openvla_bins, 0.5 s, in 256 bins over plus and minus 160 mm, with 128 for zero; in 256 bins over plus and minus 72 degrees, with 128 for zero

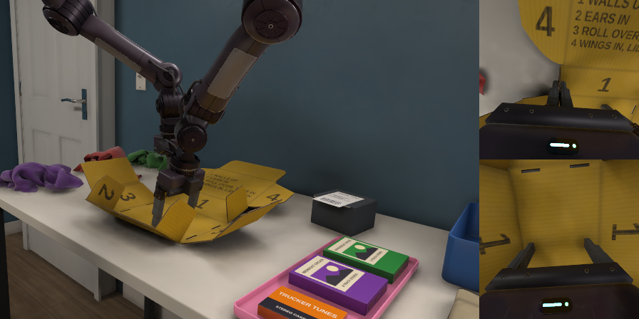R -158 136 888, -23 92 31, 59 -12 80, 100. L -190 51 1064, -1 96 26, 79 17 -59, 3. Base. Camera 330, 6 -98 -19

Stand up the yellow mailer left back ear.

128 128 128 128 128 128 233 105 130 95 143 131 116 8 128 128 128
